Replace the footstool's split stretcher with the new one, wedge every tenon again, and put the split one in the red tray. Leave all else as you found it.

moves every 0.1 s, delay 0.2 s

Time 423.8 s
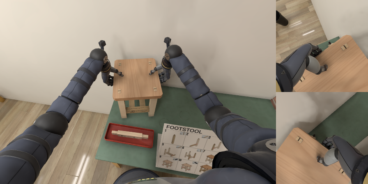C554 R526634385431571516572565523039t516525624i521584625m504575625r487574622l472589609e577607303 L474634381567570525574434487039t516478624i521419625m504429626r488428622l472425609e433595290 E486554

R499499500 L500499500
R499496500l500501500 L500496500
R499494500 L500494500
R500492500t500517496r500498499l500502499 L500492500
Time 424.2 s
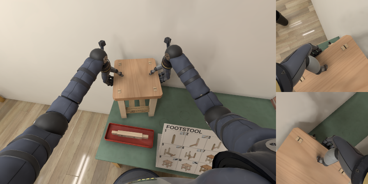C554 R526634385431571516572565523039t516525624i521584625m504575625r488574622l472587610e577607303 L474634381567570524574434487039t516478624i521419625m504429626r488428622l472425609e433595290 E486554

R500492499 L500492499
Rt500515496i500486499m500492498r500496499 Lm501508497r500503499l501504500
hold
hold
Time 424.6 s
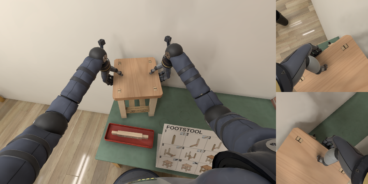C554 R526632385431571516572565523038t516527624i521584625m504576625r488574622l473586610e577606303 L474633381567570524574434487038t516476624i521418625m504429626r488428622l472424609e433595290 E486554

hold
R500497498500500498500 L501496498
R500497497499500498500 L501496498499500503500t499482495i500511499l502503500
hold
L501497498499500502500
hold
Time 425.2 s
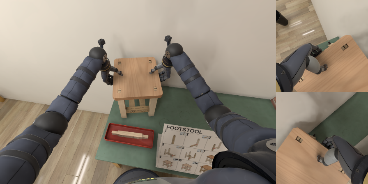C554 R526632384431571515572566523038t516527624i521584625m504576625r488574622l473586610e577606303 L474632381567570524574434487038t516476624i521418625m504429626r488429621l472424609e433594290 E486554

hold
R500498497499500498500 L501498498499500503500
L501498498498500502500
R500498498499500498500 L501498498498500502500
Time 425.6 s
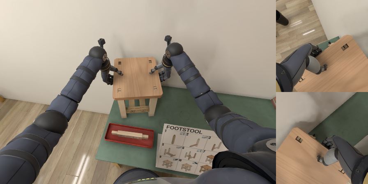C554 R526632384431571515572566522038t516527624i521584625m504576625r488574622l473586610e577606303 L474632381567570524574434487038t516476624i521418625m504429626r488429621l472424609e433594290 E486554

hold
hold
hold
R500496497 L501497498
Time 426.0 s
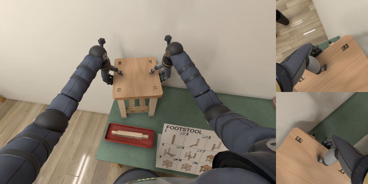C554 R526632384431571514572566521038t516527624i521584625m504576625r488574622l473586610e577606304 L474632381567570523574433488038t515476624i521419625m504429626r488429621l472423609e434593291 E486554

R500493497499500497500t499514496 L501494498499500502500
R500491498 L501492498
R500491498 L501492497
hold
L501497498
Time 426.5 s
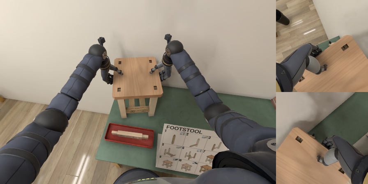C554 R526630384431571513572566521038t516527624i521584625m504576625r488574622l473586610e576605304 L474631381567570522573433489038t515476624i521419625m504429626r488429621l472424609e434593291 E486554

hold
L501498498t499483496m500509497l501503500
R500497498
R500492498e501494502 L501493498e500492503
R500484498e501485502 L501485498e500483503
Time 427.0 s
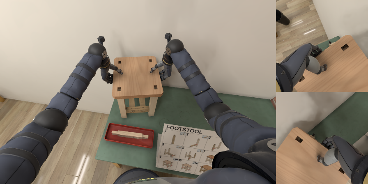C554 R526629384431571513572566520038t516527623i521584625m504576625r488574622l473586610e576605305 L474630381567570522573433489038t515476624i521419625m504429626r488429621l472424609e434593291 E486554

R500477498e500479502 L501477498e501477502
R500475497e499477501 L501475497e502476502
R499478497e499478501 L501478497e502477502
R499484498e499483501 L500485498e502482501
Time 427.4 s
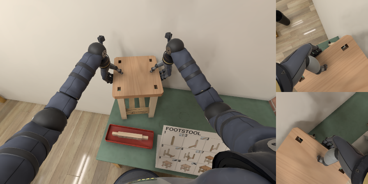C554 R526628384431571513572566520038t516527623i521584625m504576625r488574622l473587610e577606305 L474629381568570522573433489038t515476624i521419625m504429626r488429621l472424609e433593292 E486554

L500494499
R499499499500500498500
hold
hold
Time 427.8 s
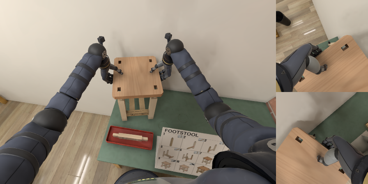C554 R526629384431571513572566520038t516527623i521584625m504576625r488574622l473587610e577605305 L474630381568570522573433489038t515476624i521419625m504429626r488429621l472424609e433592292 E486554

R500497497
R499495493501500498500 L501496493
R498490479502499498500 L499490479501500503500
R496487466503499498500 L497486465503499503500
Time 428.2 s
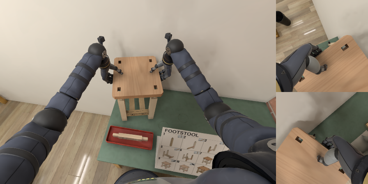C554 R526629384431571513572566520038t516527623i521584625m504576625r488574622l473587610e577605305 L474630381568570522573433489038t515476624i521419625m504429626r488429621l472424609e433592292 E486554

R494487459504499498500 L495487457503499503500e469516478
R494489457504499498500 L495489455503499502500e462507480
R494494457504499498500 L495494456503499502500e465505479
R495498458504499499500 L496498457503500503500e473509476
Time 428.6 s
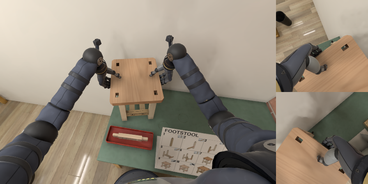C554 R524624371431570516572565524038t515527623i521584625m504576625r488574622l473587610e580609299 L472625368567570526574434487038t515476624i521419625m503429626r488429621l472423609e425599285 E486554

R495500459504499499500 L497500457503500503500e479512475
R495499458504499498500 L497500456503499502500
R495499457504499498500 L496500455503499502500
R495499462503499498500 L496499461
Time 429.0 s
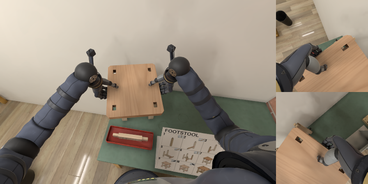C554 R522624354430569519571565528038t515527623i521584625m504576625r488574622l473587610e585614288 L471624350566568531575436484038t515476624i521419625m503429626r488429621l472423609e412603274 E486554

R496499477e506501491 L498499477501500503500
Re503498500
L502500500499500502500
Lm501509496l501503500
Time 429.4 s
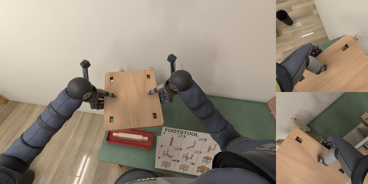C553 R521624343430568521571563531038t515527623i521584625m504576625r487575622l473588610e588617281 L469624339565567534575436482038t515476624i521419625m503429626r488429621l472423609e407607265 E486554

hold
B500500496
Rt500513497i500487499r500495499 B499500489
R500499498 B498500481
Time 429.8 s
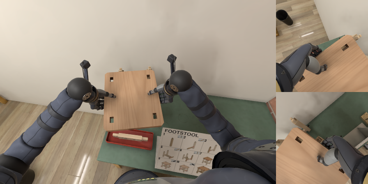C554 R521624343430568521571564531038t515527623i521584625m504576625r487575622l473588610e588616279 L469624338566568534575436482038t515476624i521419625m504429626r488429621l472423609e406607263 E486554

L502500499 B497500474
L503500499 B497500467
R501499498 B496500461
L502499498 B495500455
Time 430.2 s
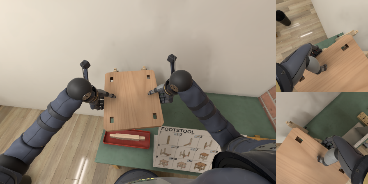C554 R521624343430568521571564531038t515526624i521584625m504575625r487574622l472588610e588616281 L469624338566567534575436482038t515476624i521419625m504429626r488429621l472423609e406607262 E486554

R500499497 B494500449
B494500443
R501499498 B494500438
L503499499 B493500433
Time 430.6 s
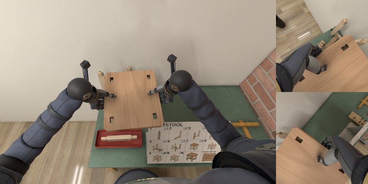C554 R521624343430568521571564531038t515526624i521584625m504575625r487574622l472588610e588616282 L469624338566567534575436482038t515476624i521419625m504429626r488429621l472423609e406607262 E486554

B493500429
B492500425
B492501421
B491501418
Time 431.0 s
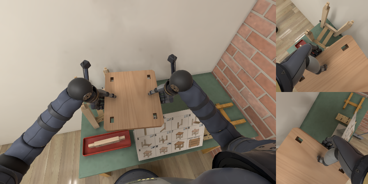C554 R521624343430568521571564531038t515526624i521584625m504575625r487574622l472588610e587616282 L469624338566567534575436482038t515476624i521419625m504429626r488429621l472423609e405607261 E486554

B491501416
R500499498 B491501415
B491501413
B491501413
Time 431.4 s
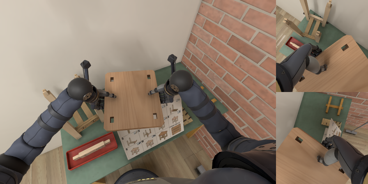C554 R521624343430568521571564531038t515526624i521584625m504575625r487574622l472588610e587616282 L469624338566567534575436482038t515476624i521419625m504429626r488429621l472423609e405607261 E486554

B491501413
B491501414
B491501415
B492501418
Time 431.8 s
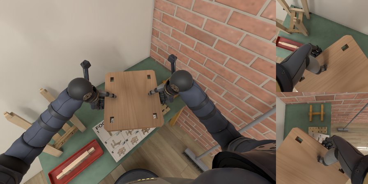C554 R521624343430568521571564531038t515526624i521584625m504575625r487574622l472588610e587616282 L470624338566567534575436482038t515476624i521419625m504429626r488429621l472423609e405607261 E486554

B492501420
B492501423
B492501427
B493501432
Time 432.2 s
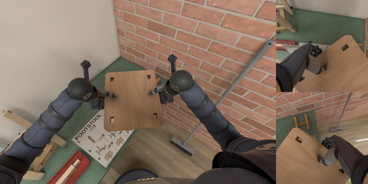C554 R521624343430568521571564531038t515526624i521584625m504575625r487574622l472588610e587616282 L470624338566567534575436482038t515476624i521419625m504429626r488429621l472423609e405607261 E486554

B493501436
B494501441
B495500446
B495500452
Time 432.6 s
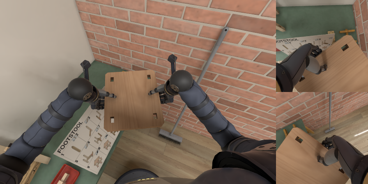C554 R521624343430568521571564531038t515526624i521584625m504575625r487574622l472588610e587616282 L469624338566567534575436482038t515476624i521419625m504429626r488429621l472423609e405607262 E486554

B495500458
R498499498 L500499498 B496500464
R498499498501500498500 B497500471
B498500478
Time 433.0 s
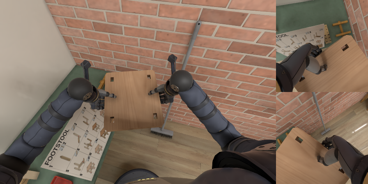C554 R521624343430568521571564531038t515526624i521584625m504575625r487574622l472588610e588616280 L470624338566567534575436482038t515476624i521419625m504429626r488429621l472423609e406607262 E486554

L500500499 B499500485
R498499499 L499500499 B500500492
B503500497
B511500500
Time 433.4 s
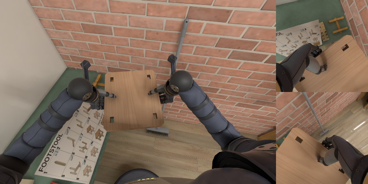C554 R521624343429568521570564531038t515526624i521584625m504575625r487574622l472588610e589616279 L469624338566567534575436482038t515476624i521419625m504429626r488429621l472423609e406607263 E486554

B524500501
B537500501
B548500500
B556500500
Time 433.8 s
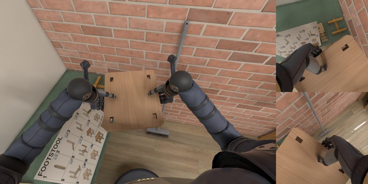C553 R521623344429568521570563532038t515526624i521584625m504575625r487574622l472588610e589617280 L469624339566567534575436482038t515476624i521419625m504429626r488429621l472423609e406607264 E486554

B562500500
B564500500
B564500500
B561500500
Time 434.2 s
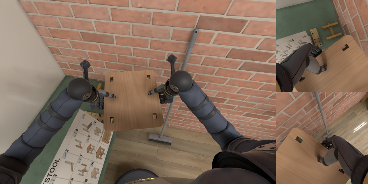C554 R521624343430568521571564531038t515526624i521584625m504575625r487574622l472588610e590616275 L469624338566567534575436482038t515476624i521419625m504429626r488429621l472423609e407607260 E486554

Rt501513497i499488499r501496498 B556500501
B548500501
B537500500
R500497495 B524500500
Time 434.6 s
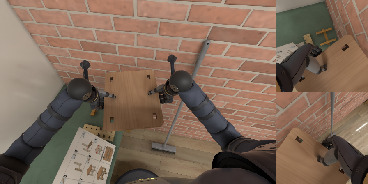C554 R521624343430568521571564531038t515526624i521584625m504575625r487574621l472588610e590616276 L469625338566567533575436482038t515476624i521419625m504429626r488429621l472423609e407607260 E486554

B511500500
hold
hold
hold
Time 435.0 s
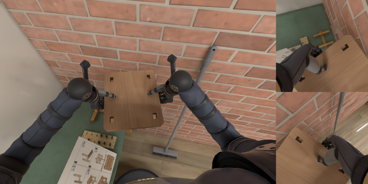C554 R521624343430568521571564531038t515527624i520584625m504575625r487574621l472588610e589616278 L469625338566567533575436482038t515476624i521419625m504429626r488429621l472423609e407607262 E486554

Lt500484497m501510496r500502500
hold
hold
hold
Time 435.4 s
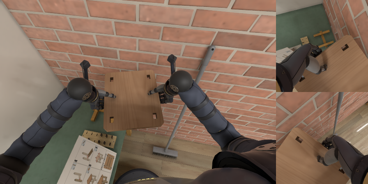C554 R521624343429568521570564532038t515527624i520584625m504575625r487574621l472588610e589616279 L469624338566567534575436482038t515476624i521419625m504429626r487429622l472423609e406607263 E486554

hold
R486509503499502500500 L486509507499502500500
R471520510498504500500 L471520518498504500500
R461524513497505499500 L462525524497504501500
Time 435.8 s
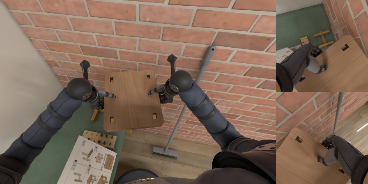C554 R521624343429567521570564531038t515527624i520584625m504575625r487574621l472588610e588616280 L469624338566567533574436482037t515476624i521419625m504429625r487429622l472423609e406607264 E486554

R461522513497505498500 L461523523497505502500
R463522511497505498500 L463522522497505502500
R465521510498505499500 L466521520497504502500
R466521510498505499500e466501511 L467521520498504503500
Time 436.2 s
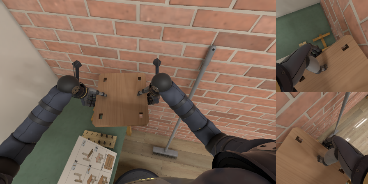C554 R504636349431568523572566522037t515527624i520583625m504575625r488574621l473588610e573620283 L452636349570567524571433479037t515476624i521419625m504429625r487429622l472424609e401604261 E486554

R465522511497505499500e466498512 L467522521498505503500
R463522512497505499500e465497511 L465524522497505502500
R462522512497505498500e463496510 L465524523497504502500
R463522511497505498500e462494510 L466523522498504503500
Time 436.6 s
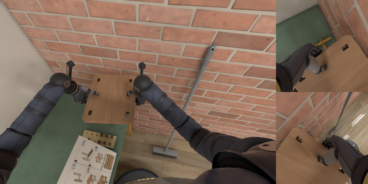C554 R491645354432569525573567516037t515527624i520583625m504575625r488574621l473588610e562621286 L439645357571568518570433476037t515476624i521419625m504429625r487429622l472424609e399602264 E486554

R464521511498505499500e463492510 L468522521498505503500
R466520510498505499500e465489511 L470521520498504503500
R468518509497504499500e470485517 L472520519498504503500
R477511506498503499500e481487516 L481513513498503503500
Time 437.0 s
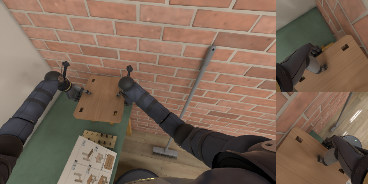C554 R474656361434570527574567507037t515527624i520583625m504575625r488574621l473588610e544617291 L423657368572569509568432474037t515476624i521419625m504429625r487429622l472424609e405596275 E486554

R490503502e491493509 L493505506
hold
hold
hold
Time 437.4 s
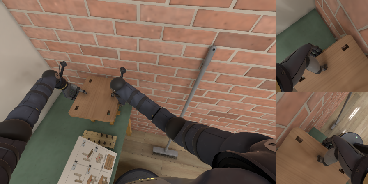C554 R469660362435570528574567503037t516527624i520583625m504575625r488574621l473588610e541614294 L417661371572569506567431473037t515476624i521419625m504429625r487429622l472424609e410592282 E486554

R499500499 L502502499
R499506500e498506502 L501508500e498509498
R499513499e498514502 L502515499e498517497
R500518498e498519501 L503520499e499522498
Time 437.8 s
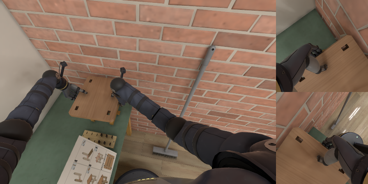C554 R468660363435570528574567504037t516527624i520583625m504575625r488574621l473588610e540614295 L417661371572569506568432473037t515476624i521419625m504429625r487429622l472424609e409592283 E486554

R500522498e497520500 L502524499e502522500
R500523499e497520501 L503524499e502523500
R500521499e497520501 L502523499e501523499
R500519499e498520501 L502521500e500523499
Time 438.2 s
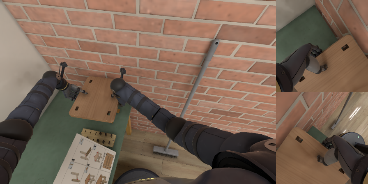C554 R468661362435570528574567504037t516527624i520583625m504575625r488574621l473588610e540613295 L417662371572569506568432473037t515476624i521419625m504429625r487429622l472424609e410590283 E486554

R499518498e498520501 L502520499e499523498
R499517498e498520502 L502519499e499523498
R500518498t499513497i501488499m500492497e498520502 L502520499e499523498
R500518499e498520501 L503520500e499523499
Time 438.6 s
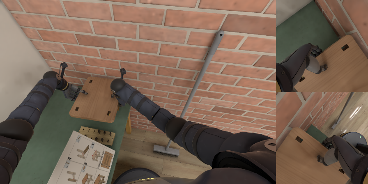C554 R468662362435570528574567504037t516527624i520583625m504575625r488574621l473588610e540613294 L417662371572569506568432473037t515476624i521419625m504429625r487429622l472424609e410591283 E486554

R500519499e497520501 L503520500e499523499
R499519499e497520501 L502520500e500523499
R499517498e498520502 L502519499e499523498
R500511498e498519503 L503513499e496522496
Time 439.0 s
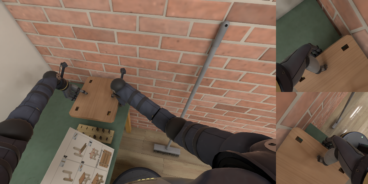C554 R468661363435570528574567503037t515527624i521583625m504575625r488574621l473588610e540613294 L417662371572569506568432473037t515476624i521419625m504429625r487429622l472424609e410590283 E486554

R500504498 L503506499
hold
hold
hold
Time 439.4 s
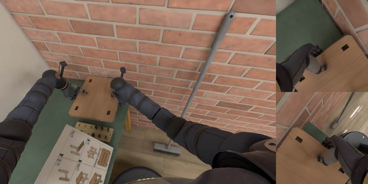C554 R469660362435570528574567503037t515527624i521583625m504575625r488574621l473588610e540614294 L417661371572569506568431473037t515476624i521419625m504429625r487429622l472424609e409592282 E486554

hold
R499507500e500497505 L502508500
R499516500e502496507 L502516500
R500520500499499499500e500497505 L503520500500499503500
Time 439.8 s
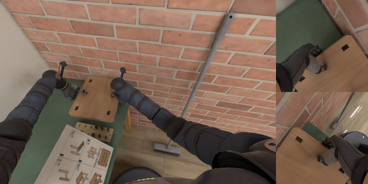C554 R468660363434570528574567503037t515527624i521583625m504575625r488574621l473588610e540614295 L417661371572569506568432473037t515476624i521419625m504429625r487429622l472424609e409592282 E486554

R500518499e497499501 L503518500
R499515498e496499500 L503515500500500503500
R499510498 L503511501
R499508499 L503508501500500503500
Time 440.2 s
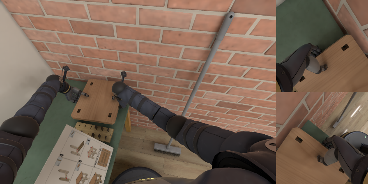C554 R468669363434570527573568503037t515527624i521583625m504575625r488574621l473588610e541614296 L417669371572569506568432474037t515476624i521419625m504429625r487429622l472424609e414591285 E486554

R499507498 L503508501
R499503498
Lt499483496i499509500r501501500
L503504501
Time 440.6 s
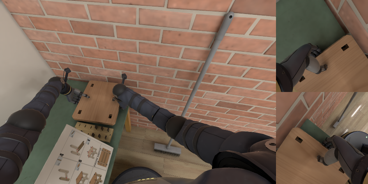C554 R468672364434569528573568504037t515527624i521583625m504575625r488574621l473588610e540614296 L417672371572570506568432473037t515476624i521419625m504429625r487429622l472424609e419589290 E486554

hold
R498504498t500510497i500492499m501494498r500498500 L503505500t499487497i500507499m500507497l500502500
Rt500503499i500497500m500498499r500499500l500501500 Lt500496499i500502500m500503499r500501500l500501500
Rt500499500i500501500m500501500r500501500 Lt500501500i500499500m500499500r500499500l500499500
Rt500498500i500502500m500502500r500502500l500502499 Lt500502500i500498500m500498500r500498500l500498500
